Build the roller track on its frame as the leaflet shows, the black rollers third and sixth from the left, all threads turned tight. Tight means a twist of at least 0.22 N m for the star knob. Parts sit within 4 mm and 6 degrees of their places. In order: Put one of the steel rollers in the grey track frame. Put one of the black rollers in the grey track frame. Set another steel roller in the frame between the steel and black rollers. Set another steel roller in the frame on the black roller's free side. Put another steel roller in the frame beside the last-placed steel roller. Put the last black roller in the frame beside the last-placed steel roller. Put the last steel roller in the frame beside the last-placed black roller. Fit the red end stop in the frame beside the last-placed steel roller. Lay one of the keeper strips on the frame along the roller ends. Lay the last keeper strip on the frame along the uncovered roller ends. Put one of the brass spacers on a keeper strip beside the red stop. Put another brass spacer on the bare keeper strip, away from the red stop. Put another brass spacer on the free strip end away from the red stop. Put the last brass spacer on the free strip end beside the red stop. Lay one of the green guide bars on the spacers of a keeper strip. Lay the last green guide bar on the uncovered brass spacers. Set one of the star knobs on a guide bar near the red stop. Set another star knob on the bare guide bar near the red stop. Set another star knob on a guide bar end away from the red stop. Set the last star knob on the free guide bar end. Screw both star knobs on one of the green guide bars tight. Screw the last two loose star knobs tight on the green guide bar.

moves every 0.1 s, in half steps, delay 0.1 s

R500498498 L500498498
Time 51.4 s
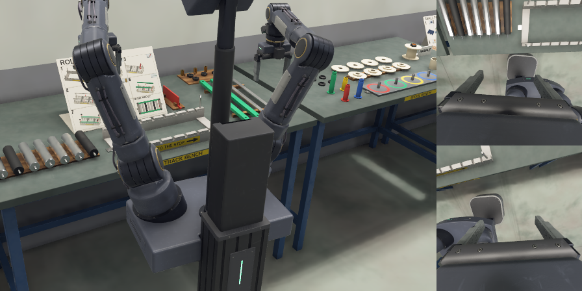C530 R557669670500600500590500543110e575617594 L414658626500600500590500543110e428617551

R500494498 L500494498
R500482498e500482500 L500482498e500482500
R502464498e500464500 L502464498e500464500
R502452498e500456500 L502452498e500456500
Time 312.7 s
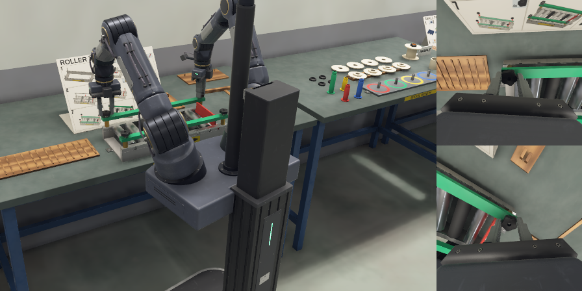C530 R494721741500600500554500584033e520611688 L405721685500600500596500528032e430621623

R502500496500608498500e455508481 L500500496500590500500
R502500496500610500500 L500500496500590500500
R502500496500612500500 L500500496500590500500
R502500496500610498500 L500500496500590500500
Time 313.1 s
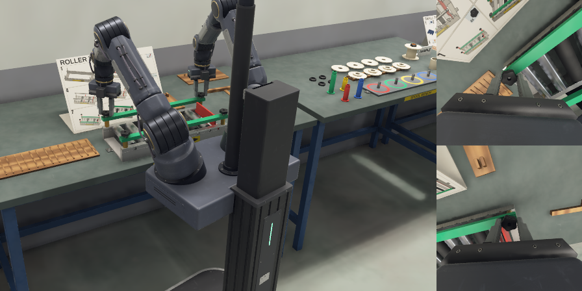C530 R495721741500600500596500526033e514611685 L405721685500600500595500469032e426622621

R502500496500608498500 L500500496500588500500
R500500496500610500500e450520483 L500500496500588500500
R500500496500610500500 L500500496500590500500
R500500496498608500500 L500500496500588500500
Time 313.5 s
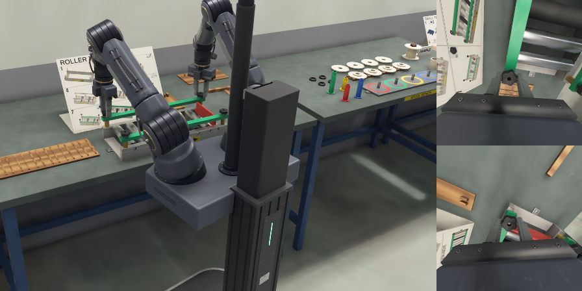C530 R495721741500600500578500438033e502615679 L405721685500600500547500412032e420625617

R500500496498610500500 L500500496498590500500
R500500496500610500500 L500500496500590500500
R500500498500610498500e452534483 L500500496500590500500
R500500498498610500500 L500500496500590500500
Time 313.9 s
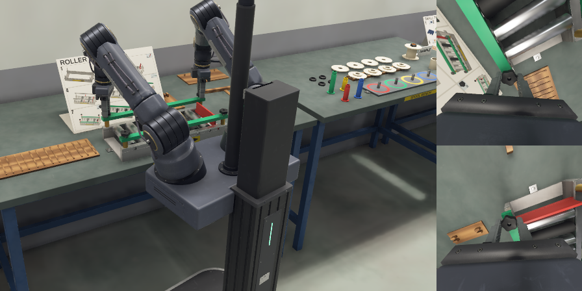C530 R495721741500600500507500400033e493620675 L405722685500600500482500402032e416628615

R500500498500610500500 L500500496500590500500
R500500498500584500510 L500500496500570500510
R500500498500540500500 L500500496500532500500
hold
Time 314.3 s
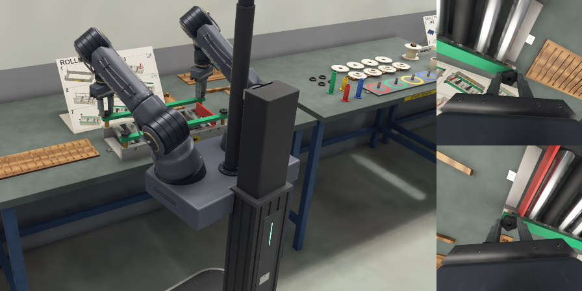C530 R495722741499600500442499419033e488624673 L405722685500600500432500427032e413630614

L500500498500500500500
L502498500
hold
R502498498500476500500e500500504 L502498498500476500500
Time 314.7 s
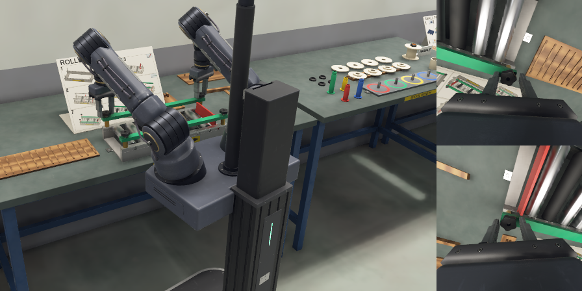C530 R494722741499600500441500420043e488625673 L405722685500600500431500428042e413630614

R502498498500434500500 L502498498500432500500
R502498498500404500500 L502498500500404500500
R504498500500396500500 L502498500500396500500
R502498500500394500500 L502498498500394502500
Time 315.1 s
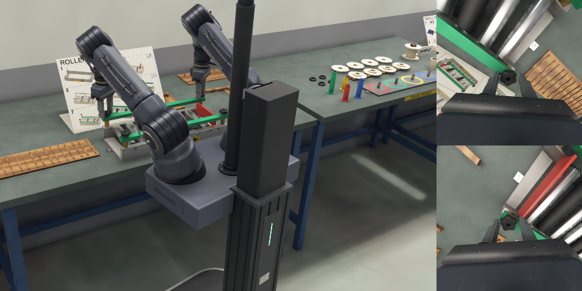C530 R494722741500600499480499402043e491621675 L405722685500600500468500405042e415628615

R500498498500392500500 L502498498500392500500
R502498498500394500500e536482517 L502498498500394500500
R502498498500394500500 L500498498500392500500
R502500498500396500500 L502498498500396500500
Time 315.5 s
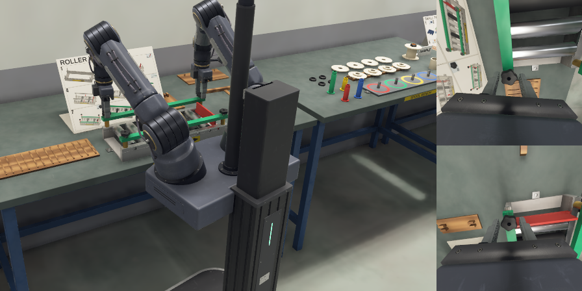C530 R494722741500600500557499418043e500616678 L405722685500600500547500412042e421625618

R502500498500394502500 L502498498500396500500
R502498498500394500500e535490519 L502498498500394500500
R500498498500394500500 L502498498500394500500
R500498498500394500500 L500498498500394500500
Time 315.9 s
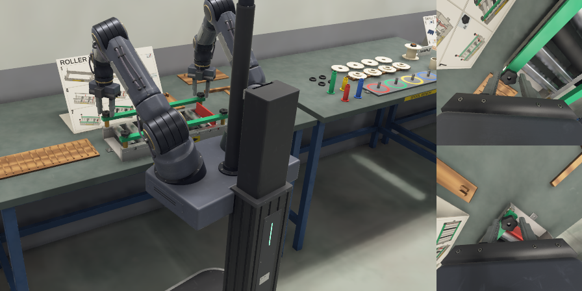C530 R495722741500600500600500495043e511612684 L405722685500600500598500482042e428622621

R502498500500396500500 L500500500500396500500
R500498498500396500500 L502500500500396500500
R500498498500396500500e528498517 L502498498500394500500
R502498498500396500500 L500498496500394500500
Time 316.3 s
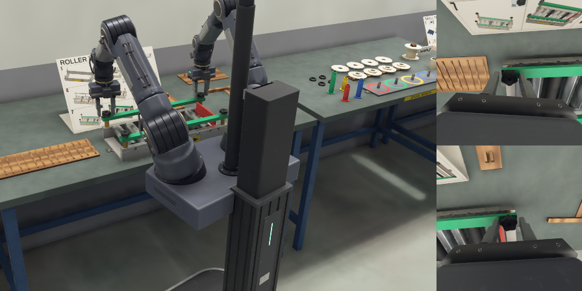C530 R494722741500600500579500561043e518611687 L405722685500600500586500550042e432621624

R502498496500394500500 L500500498500394500500
R500498498500396500500 L502500498500396500500
R500498498500394500500 L500498498500394500500
R500498498500394500500 L500498498500394500500
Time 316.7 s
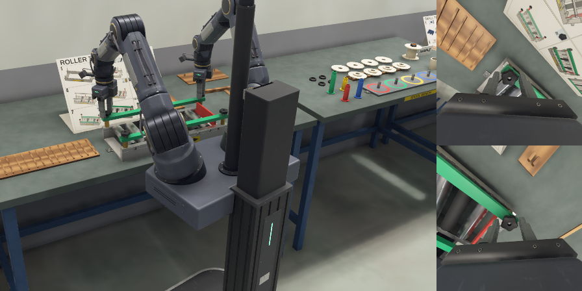C530 R494722741500600500501500600043e526611692 L405722685500600500513500599042e440620629

R500498498500396500500 L500498498500396500500
R500500498500392500500e522506517 L500498498500392500500
R502500498500392502500 L500498498500392500500
R500498496500392502500 L502500498500394500500
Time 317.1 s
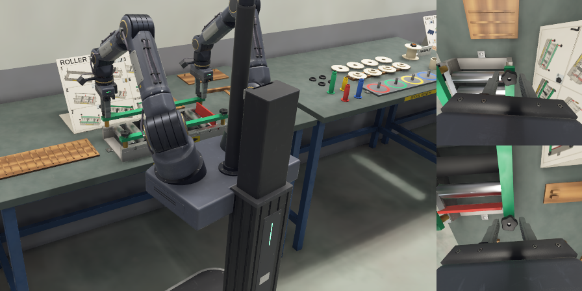C530 R495722741500600500437500577043e531611694 L405722685500600500446500584042e445620632

R500498498500394500500 L502500498500394502500
R500498498500396500500 L500500496500396502500e537514527
R500498498500394500500 L500498496500394500500
R502498498500418500500 L500498498500418500500
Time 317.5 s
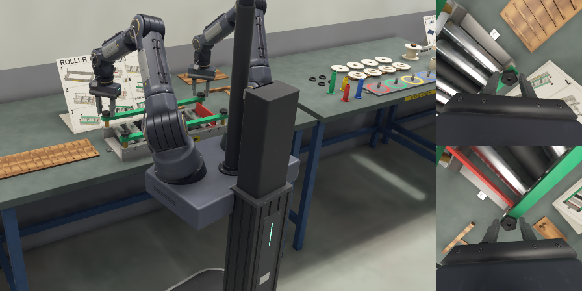C530 R494722741500600500400500507043e537613698 L405722685499600500402500519042e453622637

R500498498500462500500 L500498498500460500500
hold
hold
hold
